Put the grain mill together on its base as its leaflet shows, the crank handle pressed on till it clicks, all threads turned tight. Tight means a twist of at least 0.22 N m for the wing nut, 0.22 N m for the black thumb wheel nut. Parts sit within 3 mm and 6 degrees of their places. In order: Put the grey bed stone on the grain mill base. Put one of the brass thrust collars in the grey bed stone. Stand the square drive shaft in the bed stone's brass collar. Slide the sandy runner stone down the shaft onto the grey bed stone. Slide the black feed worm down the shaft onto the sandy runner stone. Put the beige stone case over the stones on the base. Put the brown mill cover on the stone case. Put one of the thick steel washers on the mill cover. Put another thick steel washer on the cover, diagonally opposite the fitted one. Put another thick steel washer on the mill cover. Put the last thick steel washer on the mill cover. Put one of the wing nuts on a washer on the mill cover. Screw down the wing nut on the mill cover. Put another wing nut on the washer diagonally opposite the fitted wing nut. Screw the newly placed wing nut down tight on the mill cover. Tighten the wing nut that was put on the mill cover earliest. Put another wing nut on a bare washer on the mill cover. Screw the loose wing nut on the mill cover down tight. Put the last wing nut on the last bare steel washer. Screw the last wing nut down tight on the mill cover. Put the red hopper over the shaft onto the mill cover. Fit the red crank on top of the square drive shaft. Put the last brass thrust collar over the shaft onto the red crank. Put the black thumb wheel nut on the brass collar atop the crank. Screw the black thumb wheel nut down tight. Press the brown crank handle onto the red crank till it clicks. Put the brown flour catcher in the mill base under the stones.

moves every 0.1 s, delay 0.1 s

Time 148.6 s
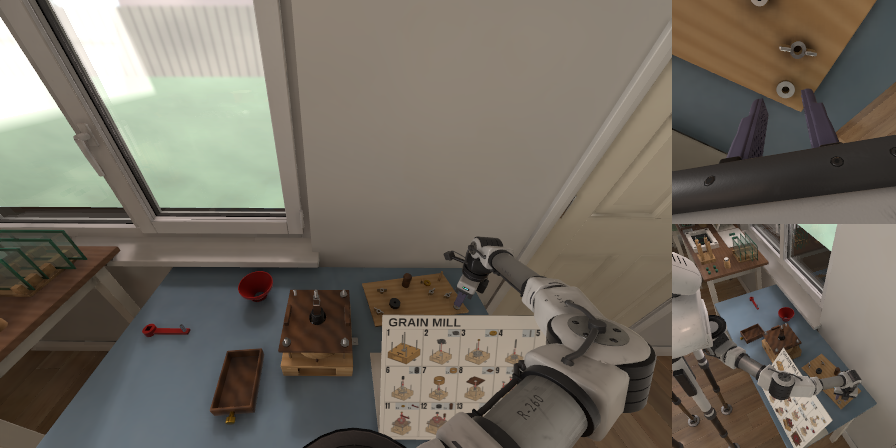C537 R605664366501600501565498576035e584570285

Re490479513
Re490482512
hold
hold
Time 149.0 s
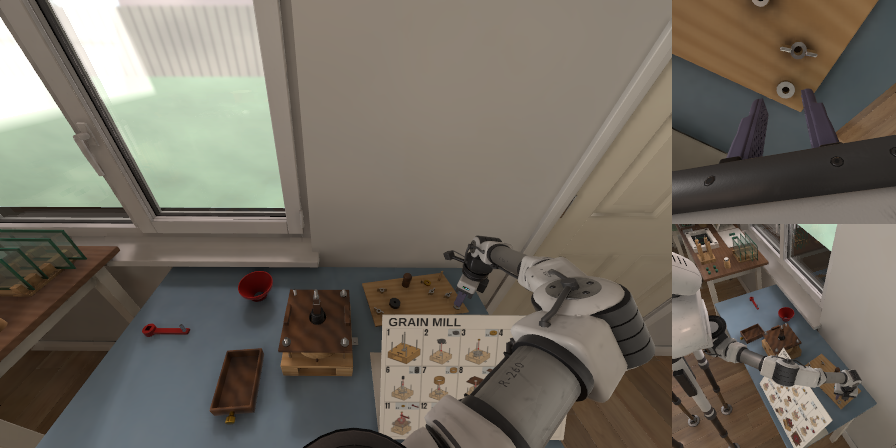C537 R605663366501600501565498576035e580563290

R500500500
hold
hold
R501507500500501500500
R502514499e504515497
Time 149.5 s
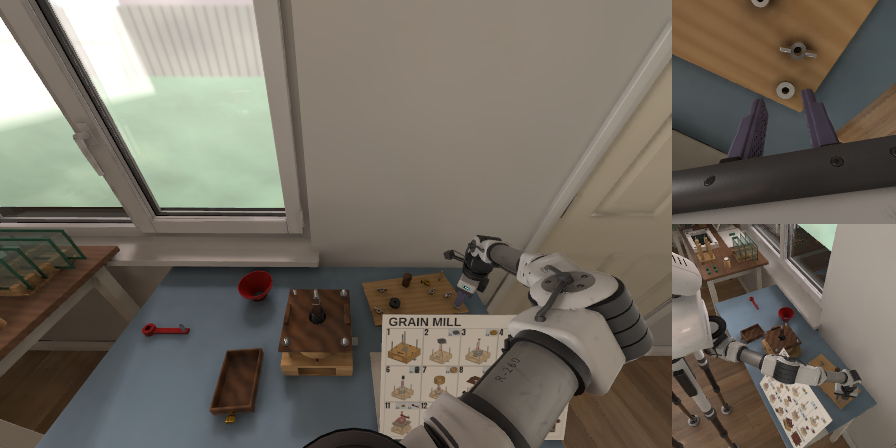C537 R605664367501600501565499576035e580564290

R502519499e505520495
R502519499e504520496
R501515500e503518496
R500511500e502513498
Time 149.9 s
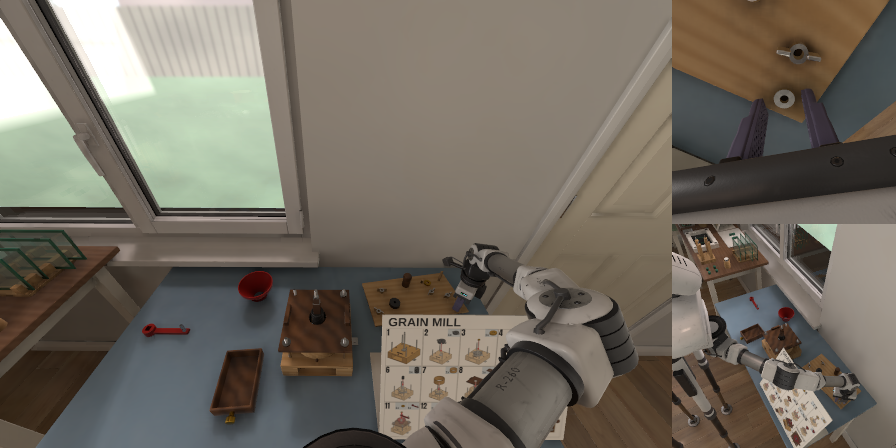C537 R606672366501600501565499576035e582572289

Re501506499
R500502500
hold
R500501500500500500465
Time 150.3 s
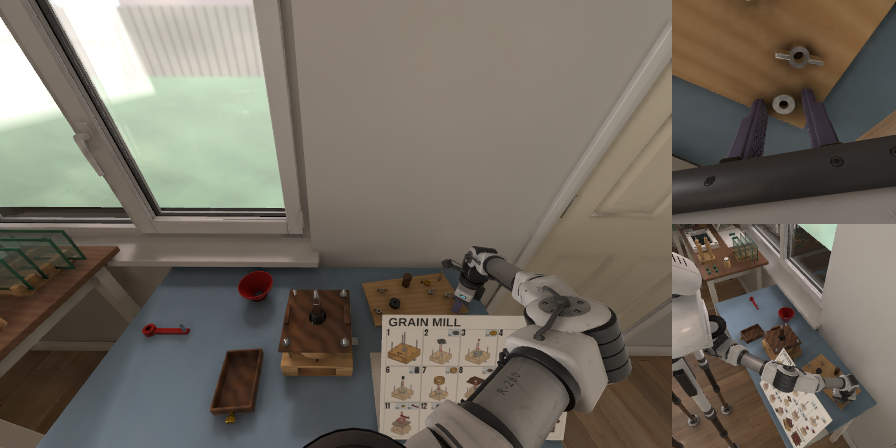C537 R606673366501600501565499576035e582574288

R500500500
hold
hold
hold
hold
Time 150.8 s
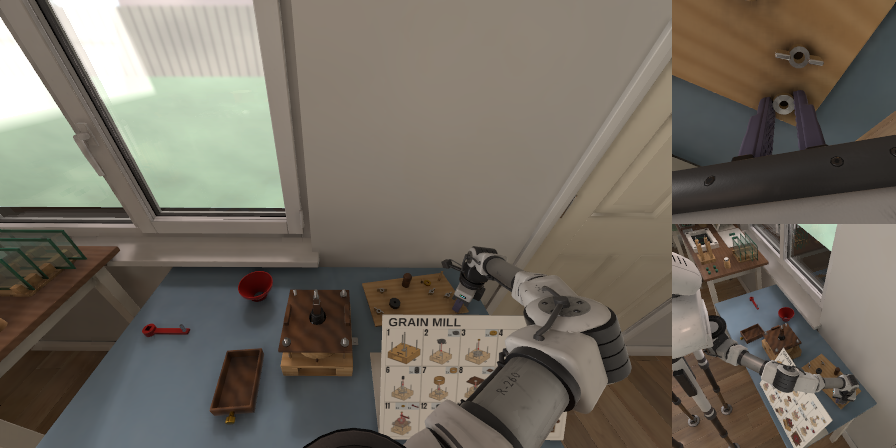C537 R606673366501600501565499576020e582574288

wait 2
R500490500
R499478500
R494464499
R486456499
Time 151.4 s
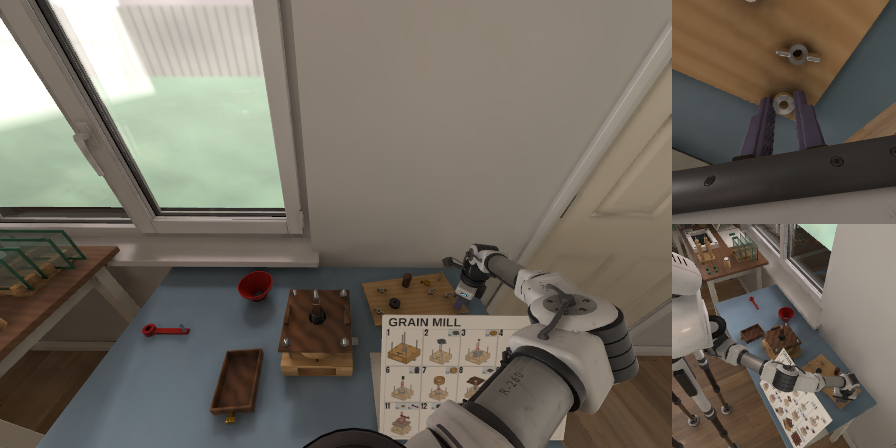C537 R605667366501600501565499576020e583568286

R474457498
R463464497e499469489
R453474497e500478489
R449482496e499483493
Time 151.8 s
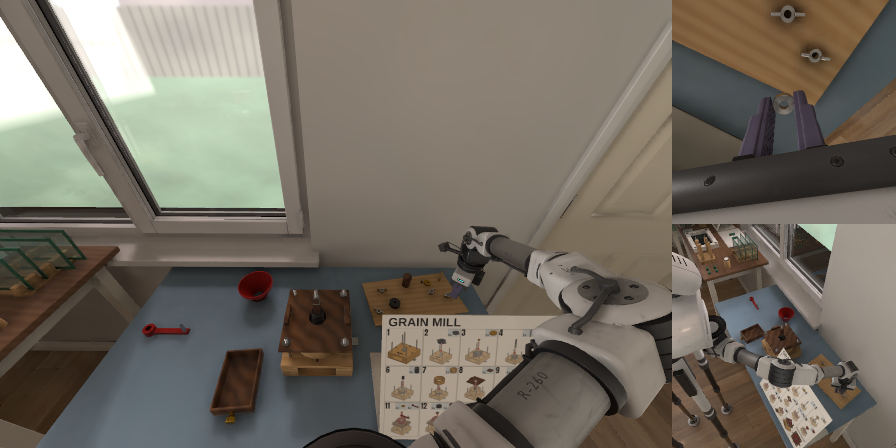C537 R593651365501600501565498576020e583555282

R447487496e499489495
R446489496e497490499
R446489496e498495500
R446488496e498497502
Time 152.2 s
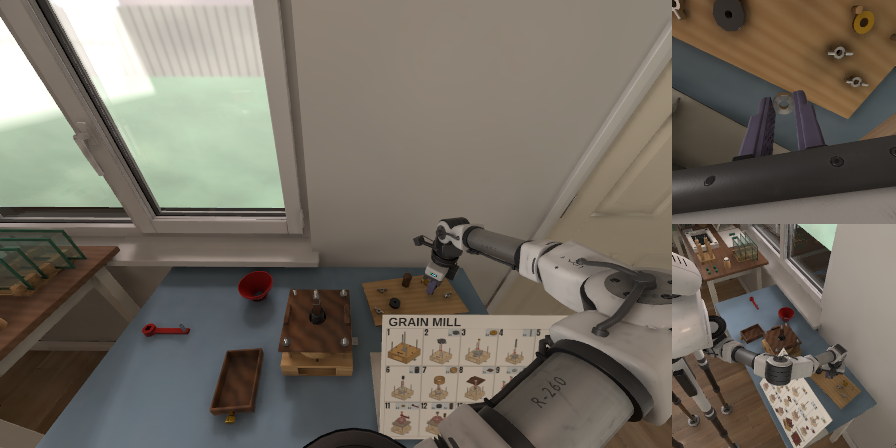C537 R570646363501600501565499576020e582550281

R446488496e495495506
R446488497e495497508
R446488496e495502511
R447489496e493501513
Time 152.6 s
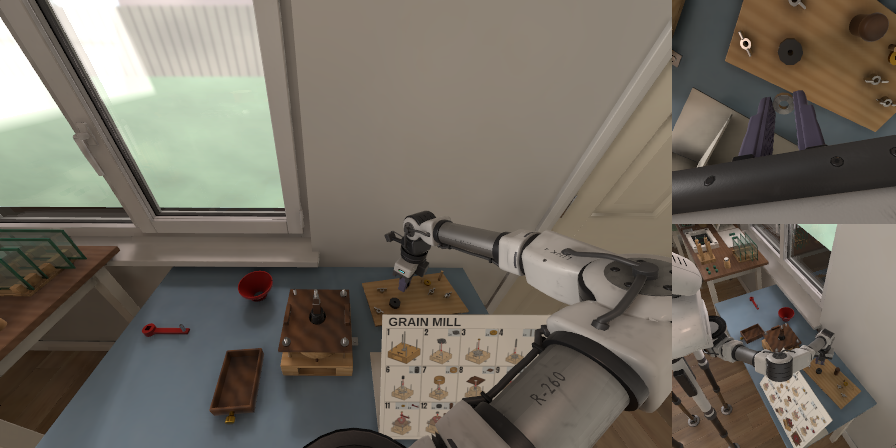C537 R547641361500600501565499576020e580550284

R446489496e493505515
R446488496e490503518
R446488496e486497520
R447488496e482493522
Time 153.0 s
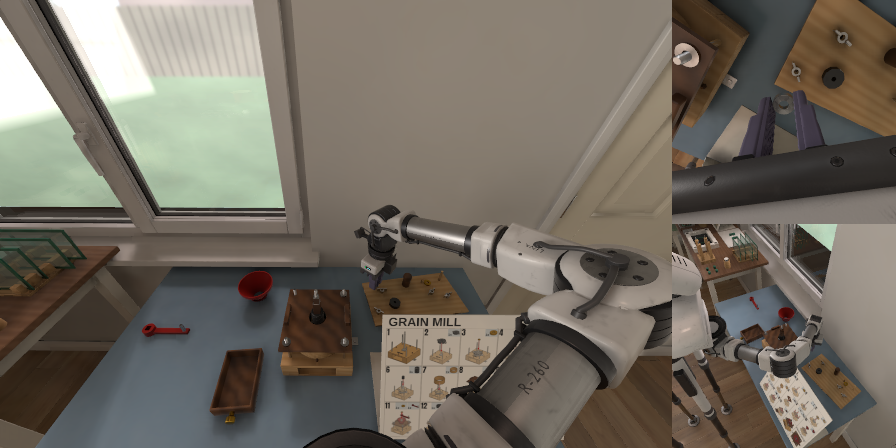C537 R525636359500600500565500576020e575550291

R447488496e481496523
R446488496e483508525
R446488496e481509526
R447489496
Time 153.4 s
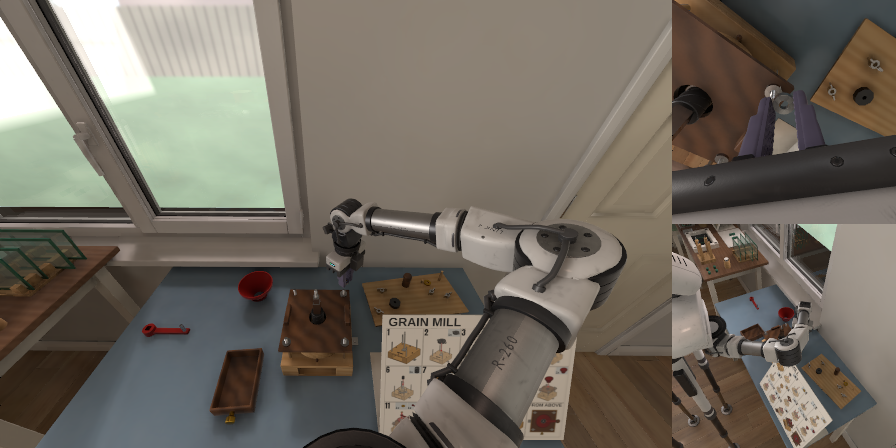C537 R502631357500600500565500576020e568551301

R447488496
R446490496
R451500497
R458511498
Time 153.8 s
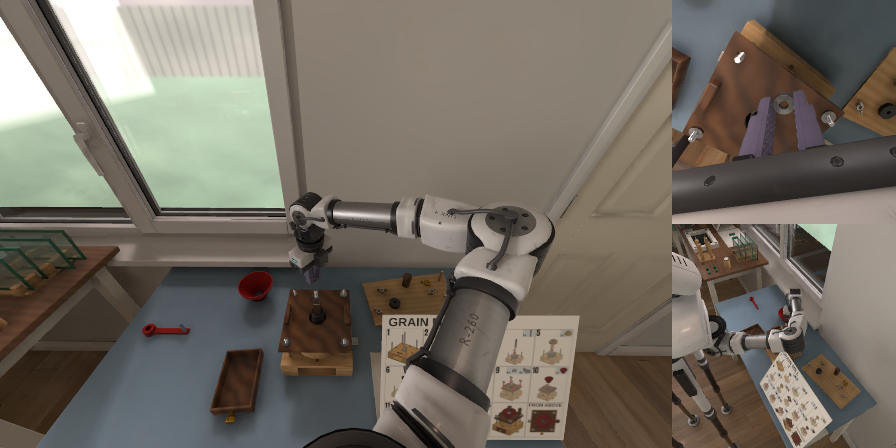C537 R479627356500600500565500576020e554549312

R474518498
R489518499
R499512500
hold
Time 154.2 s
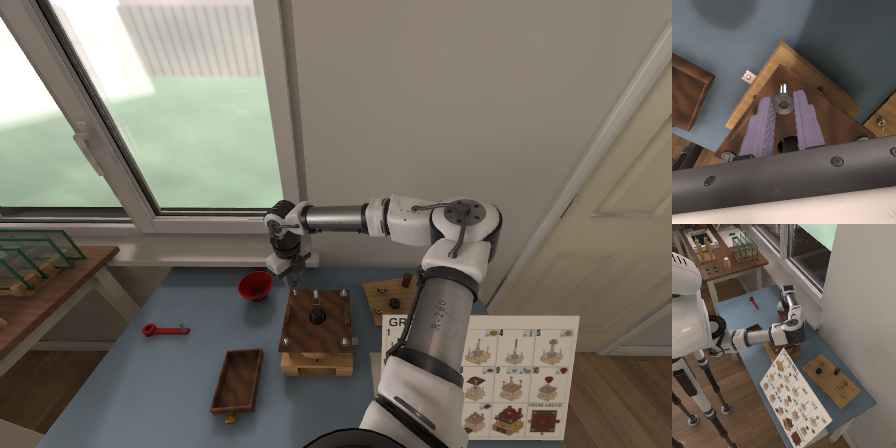C537 R470633355500600500565500576020e549553317

hold
hold
R500501499
R500504499
R500506499
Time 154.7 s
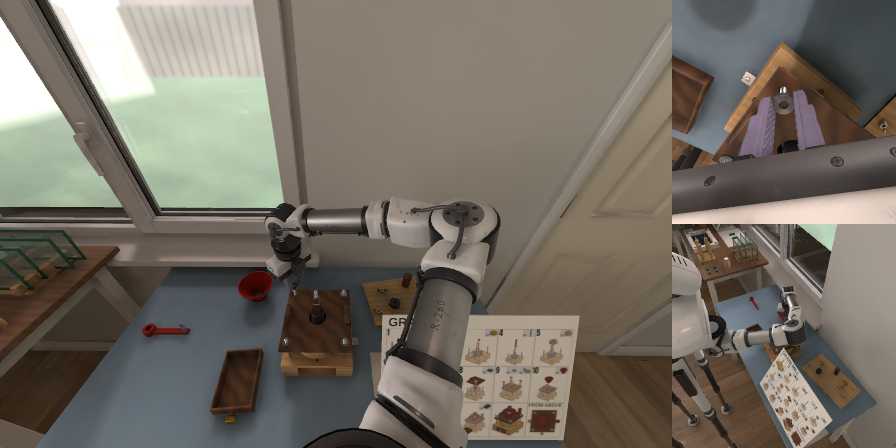C537 R470634355500600500565500576020e550553317

R500506500
R501506500
R501506500
R500506499
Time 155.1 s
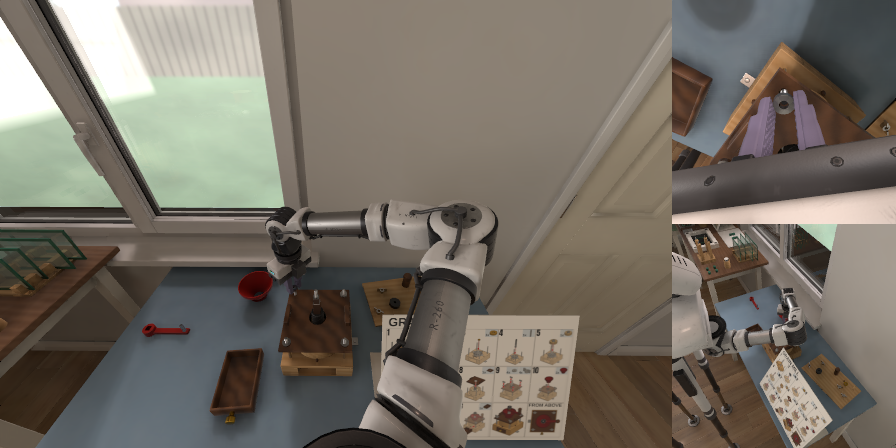C537 R471637355500600500565500576020e550554317

R500506499
R500506499
R500506500
R500505500
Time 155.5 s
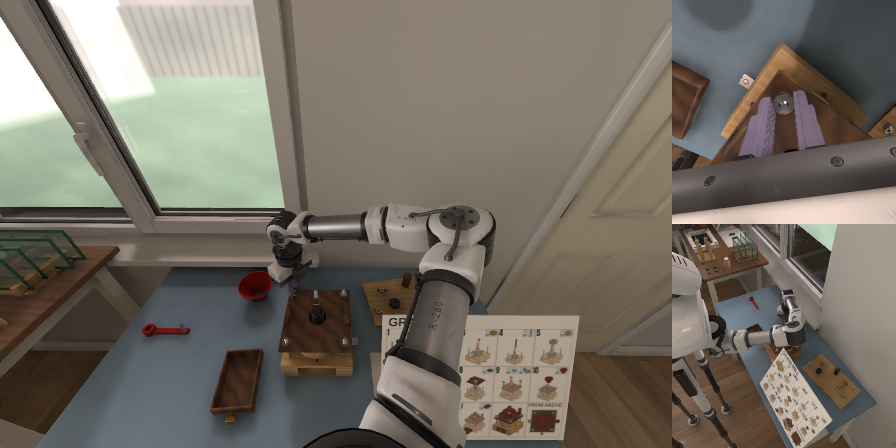C537 R471639354500600500565500576020e549555317

R500505500
R500506500
R500506500
R500504500
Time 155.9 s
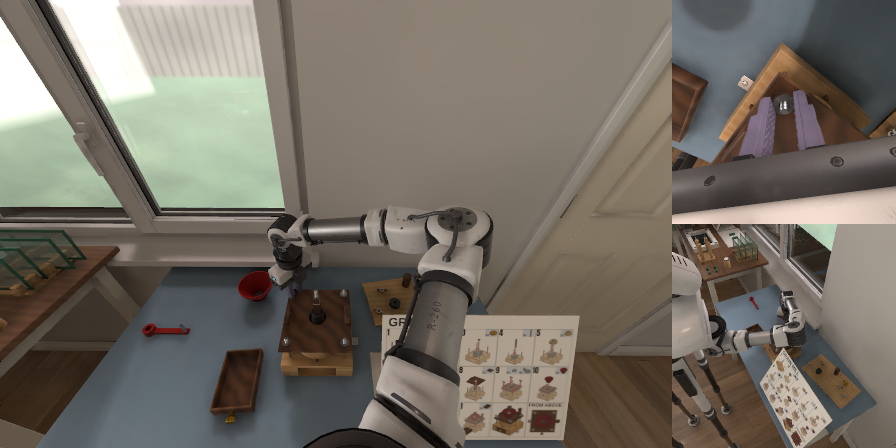C537 R471642354500600500565500576020e549557318

R500502500
hold
hold
R500501500500500500510
R500501500500500500509
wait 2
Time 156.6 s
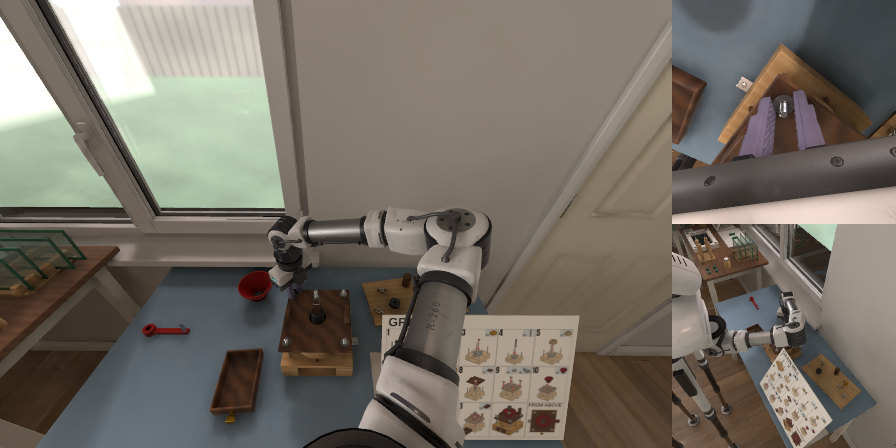C537 R471642355500600500565500576020e549557318

hold
hold
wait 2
R500491500
R500480500
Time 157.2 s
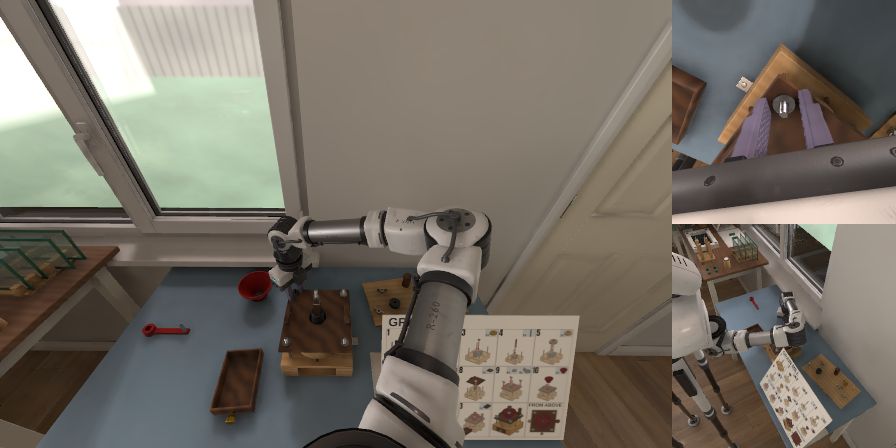C537 R471642354500600500565500576029e549556318

R501465500
R504456500
R515456501e513483485
R528465502500499500500e524499483
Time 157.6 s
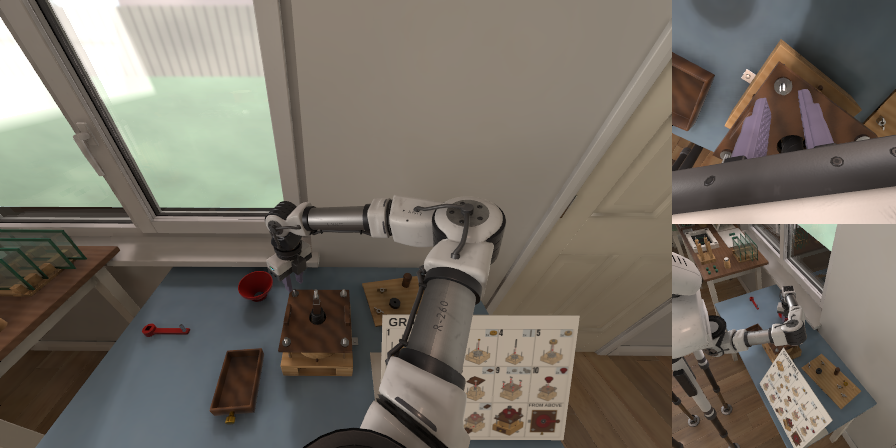C537 R472627355500600501565500576029e552549313

R541484503500498500500e531509480
R549502504500498500500e532511478
R552513504500498499500e531511476
R551517504500498499500e528511476
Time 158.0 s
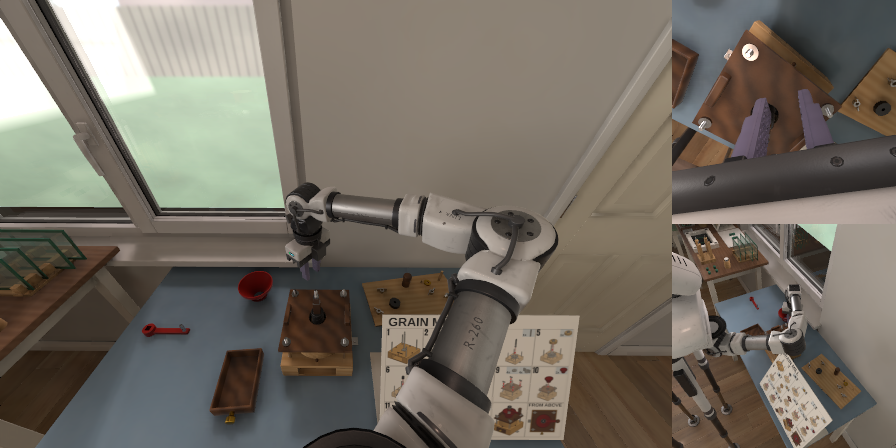C537 R489622356500600501563500578029e566553304

R550518504499497500500e525512477
R550518504499497500500
R550519503500498500500
R549520503500498500500
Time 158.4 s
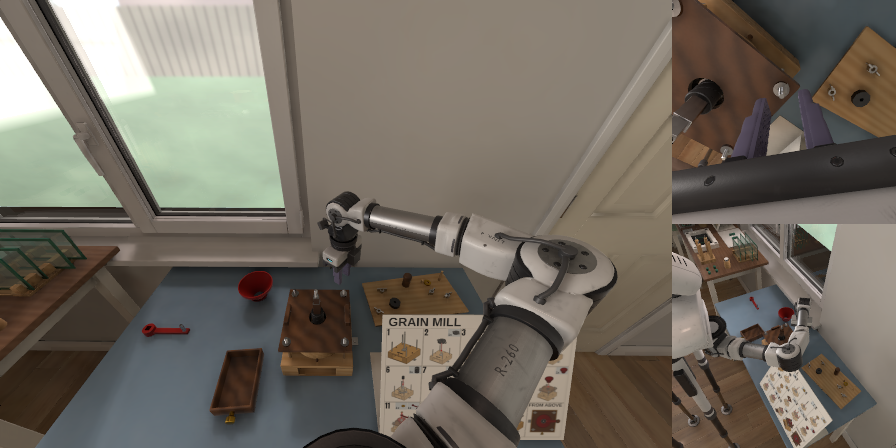C537 R510629358500600500560500580029e576557294

R547523504500498500500
R543529504500498499500
R536537503
R528542502501499500500
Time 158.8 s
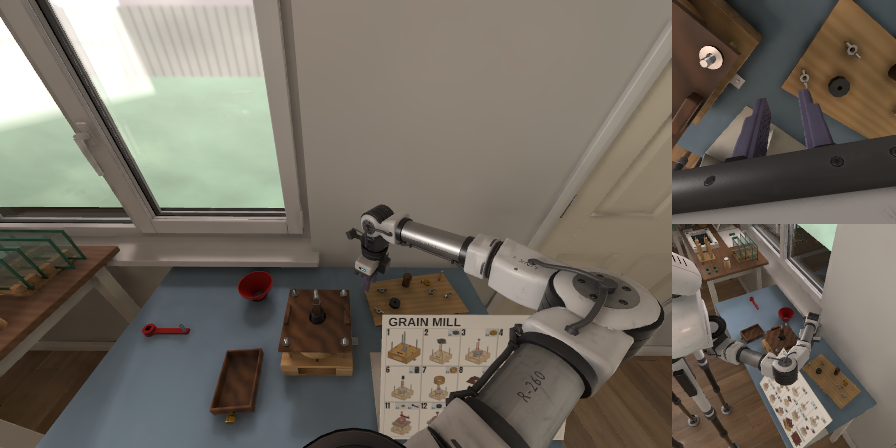C537 R529640359500600500558500582029e582564287

R518546501501499500500
R510546501
R503537501
R501524500
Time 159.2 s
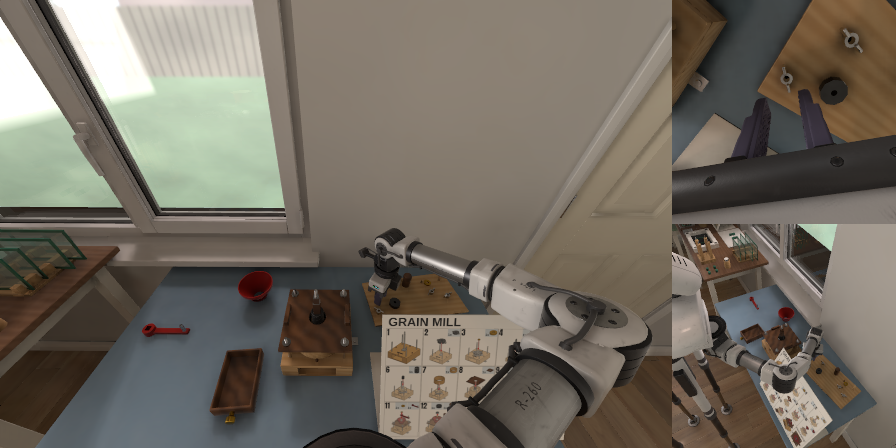C537 R536659360500600500557500582029e583574287

R500511500
R500504500
hold
hold
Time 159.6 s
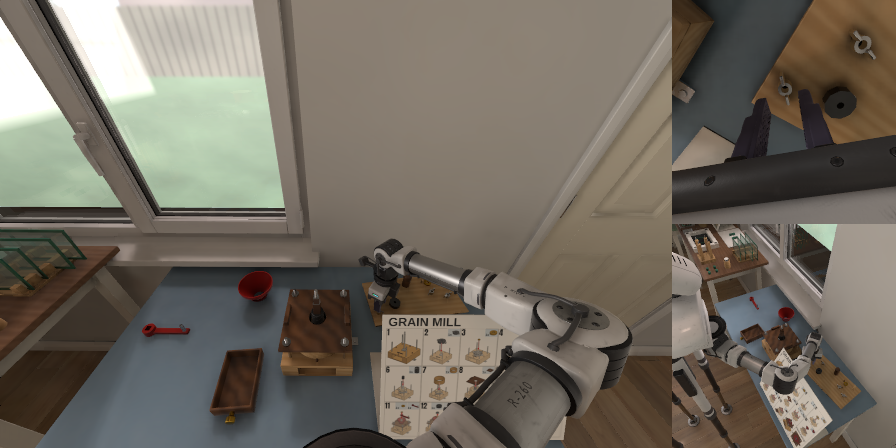C537 R536664360500600501557499582029e583575288

R500506500
R501513500
R500519501
R500520501
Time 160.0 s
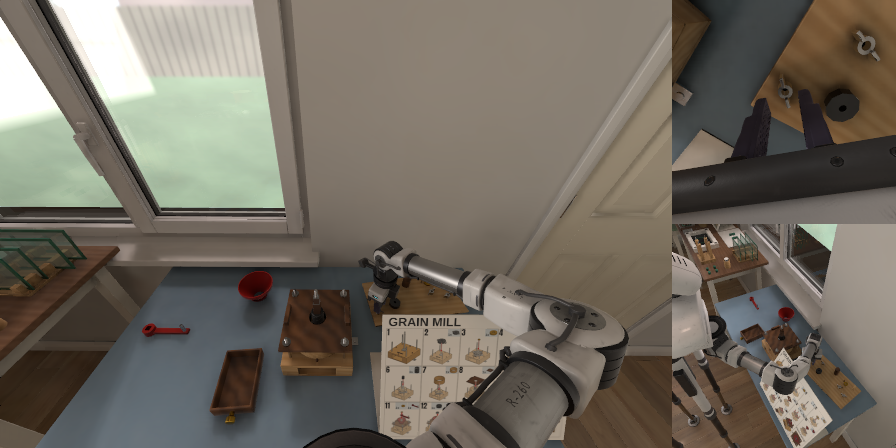C537 R537667360500600501557499582029e582578288

R500516500
R500511500
hold
R500502500
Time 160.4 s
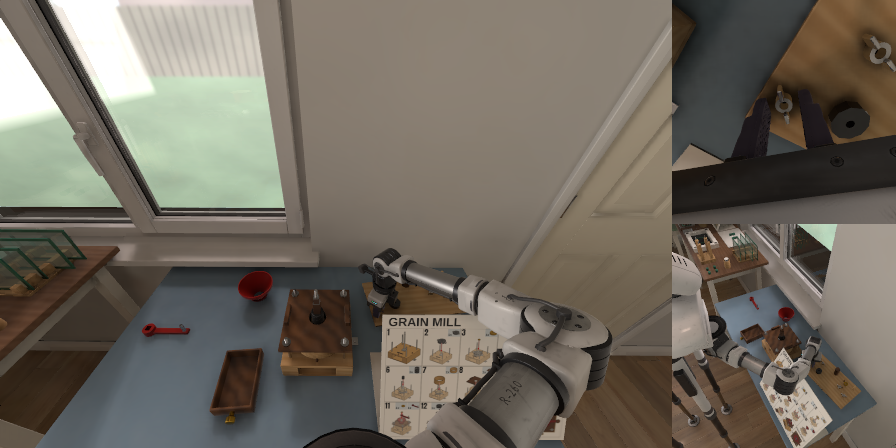C537 R536673360500600501557499582029e582581289

hold
R500500500500500500471
hold
hold
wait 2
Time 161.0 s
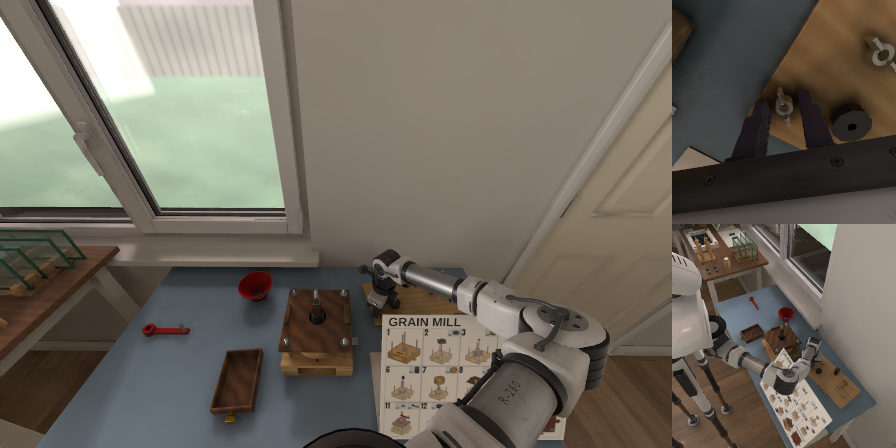C537 R536673360500600501557499582016e582581289

hold
hold
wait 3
R500490500
R500478500
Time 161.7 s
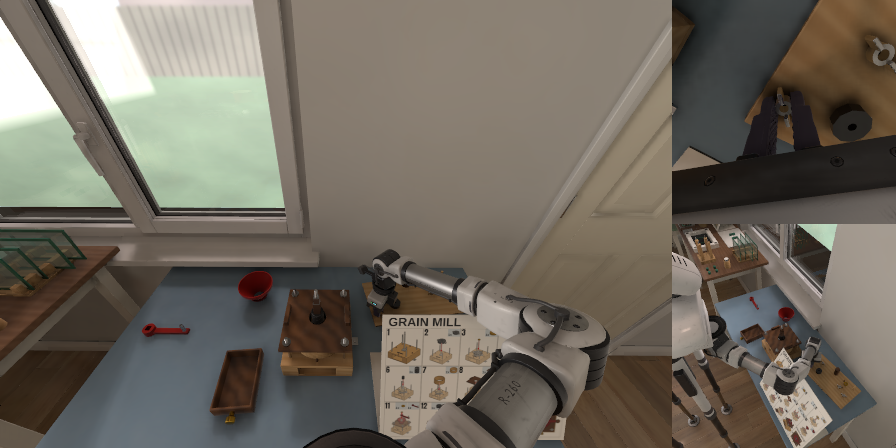C537 R536672360500600501557499582015e582580289

R500464500500499500500
R498454499500498500500
R491449498499494500500
R484450497499490500500
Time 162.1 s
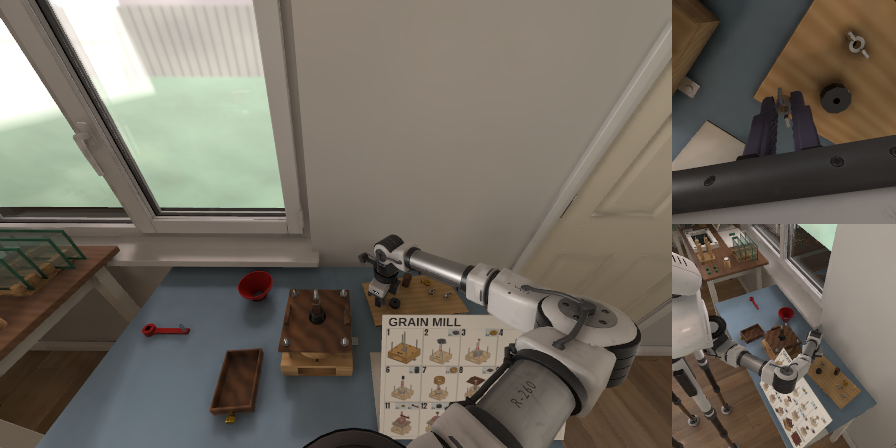C537 R535654360500600501554499584015e583570287

R478457497500486500500
R474465496500483500500
R472473495500482500500e494490507
R471478495500481500500
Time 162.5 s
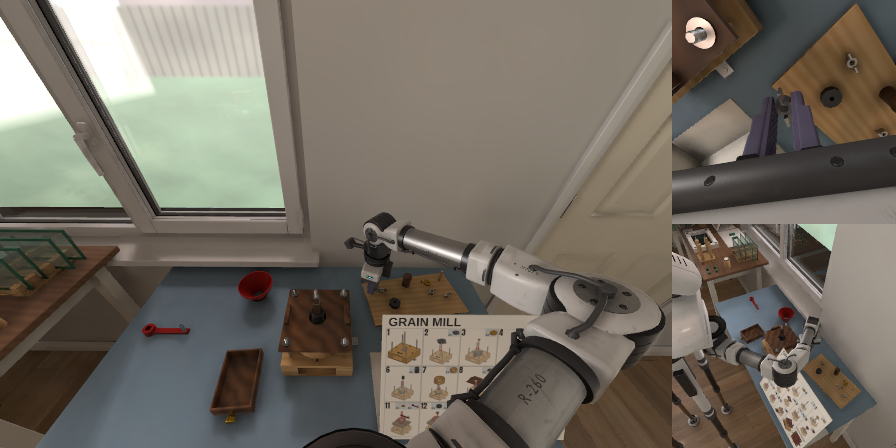C537 R524639358500600501533499594015e581562289

R471482495499481500500
R471483495499481500500
R470485495500482500500
R472487495500483500500
